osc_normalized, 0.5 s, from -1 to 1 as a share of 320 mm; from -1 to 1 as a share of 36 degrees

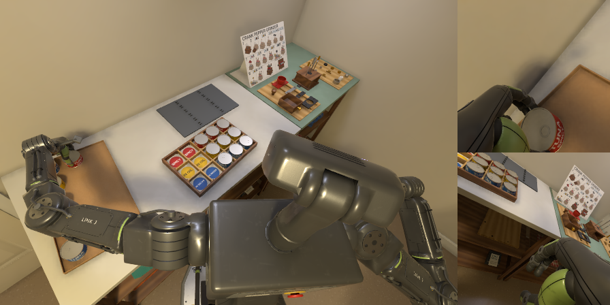R 276 -397 145, 7 5 -100, 92 38 8, 28, tips 15 25 124, 24 68 125, 6 69 125, -10 40 66, -22 39 59. L 472 698 41, -2 0 -100, -93 -38 2, 59, tips 15 -9 124, 24 -83 125, 7 -83 125, -10 -40 60, -21 -40 54. Base. Camera -90 165 851, 59 -14 -80, -7 -99 12

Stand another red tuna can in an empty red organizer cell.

[0.000, 0.000, 0.000, 0.000, 0.000, 0.000, 0.41, 0.000, 0.000, 0.000, 0.000, 0.000, 0.000, 0.000, 0.000, 0.000, 0.000, 0.000, 0.000, 0.000, 0.000, 0.000, 0.002, -0.006, 0.024, 0.000, 0.000, 0.000, 0.07, 0.000, 0.000, 0.000, 0.000, 0.000, 0.000, 0.000, 0.000, 0.000, -0.003, -0.005, -0.009, -0.001, -0.003, -0.004, 0.000, 0.000, 0.000]
